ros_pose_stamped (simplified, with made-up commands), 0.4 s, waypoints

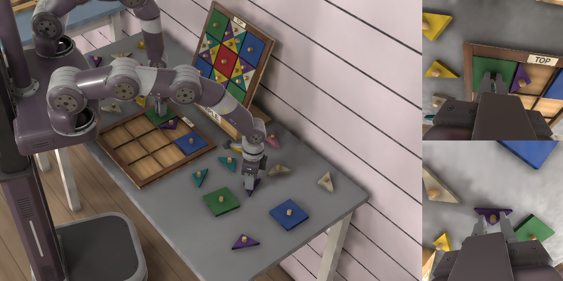R 564 -330 27, 0 0 -100, -55 -83 0, 32. L 379 91 35, -1 0 -100, 28 -96 0, 13. Base. Camera 29 -1441 1389, 24 68 -69, 95 -33 1
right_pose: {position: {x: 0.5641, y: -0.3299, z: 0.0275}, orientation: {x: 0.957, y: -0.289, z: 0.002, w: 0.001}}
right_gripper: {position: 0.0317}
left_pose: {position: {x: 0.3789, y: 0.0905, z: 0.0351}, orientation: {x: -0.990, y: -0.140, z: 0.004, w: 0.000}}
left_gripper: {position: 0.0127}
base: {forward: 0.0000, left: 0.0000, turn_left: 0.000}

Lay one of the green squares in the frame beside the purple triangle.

right_pose: {position: {x: 0.5644, y: -0.3297, z: 0.0272}, orientation: {x: 0.957, y: -0.289, z: 0.002, w: 0.001}}
right_gripper: {position: 0.0000}
left_pose: {position: {x: 0.3788, y: 0.0901, z: 0.0344}, orientation: {x: -0.990, y: -0.141, z: 0.002, w: 0.000}}
left_gripper: {position: 0.0317}
